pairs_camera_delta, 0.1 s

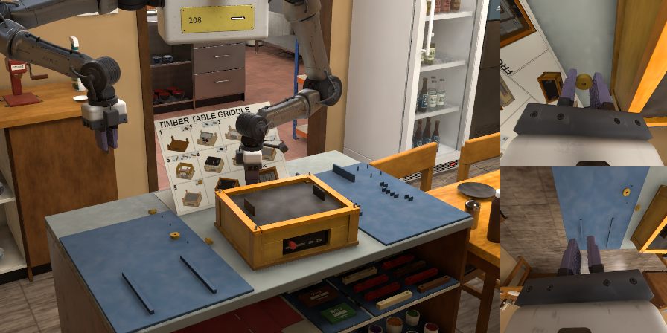R -351 -57 1481, 0 92 38, 78 -24 58, 15. L 5 39 1852, 0 92 38, 8 38 -92, 25. Base. Camera 846, 0 -92 -38

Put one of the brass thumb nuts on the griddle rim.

R: position x=+0 y=+0 z=+0 | L: position x=+44 y=-26 z=-13 rotation rx=+0.0 ry=-6.0 rz=-2.5 grip=-25 | base forward=+0 left=+0 turn_left=+0.0
